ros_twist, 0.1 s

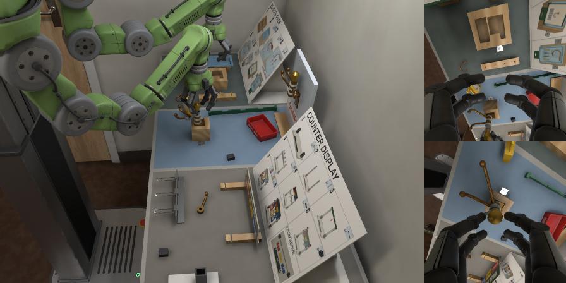R 425 136 149, 0 0 -100, 86 51 0, 31, tips 18 -24 146, 18 24 146, -18 23 146, -18 -23 146. L 485 386 190, 0 0 -100, 98 -20 0, 31, tips 18 24 130, 18 -24 131, -18 -24 131, -18 24 131. Base. Camera 423 -817 887, 3 72 -69, 100 -5 0

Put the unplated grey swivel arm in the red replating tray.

right_twist: {linear: {x: -0.007, y: -0.008, z: 0.000}, angular: {x: -0.01, y: 0.00, z: -0.27}}
right_gripper: {position: 0.031}
right_thumb: {thumb_x: 0.000, thumb_y: 0.000, thumb_z: 0.000}
right_index: {index_x: 0.000, index_y: 0.000, index_z: 0.000}
right_middle: {middle_x: 0.000, middle_y: 0.000, middle_z: 0.000}
right_ring: {ring_x: 0.000, ring_y: 0.000, ring_z: 0.000}
left_twist: {linear: {x: 0.000, y: 0.000, z: 0.000}, angular: {x: 0.00, y: 0.00, z: 0.00}}
left_gripper: {position: 0.032}
left_thumb: {thumb_x: 0.000, thumb_y: 0.000, thumb_z: 0.000}
left_index: {index_x: 0.000, index_y: 0.000, index_z: 0.000}
left_middle: {middle_x: 0.000, middle_y: 0.000, middle_z: 0.000}
left_ring: {ring_x: 0.000, ring_y: 0.000, ring_z: 0.000}
cmd_vel: {linear: {x: 0.000, y: 0.000}, angular: {z: 0.00}}
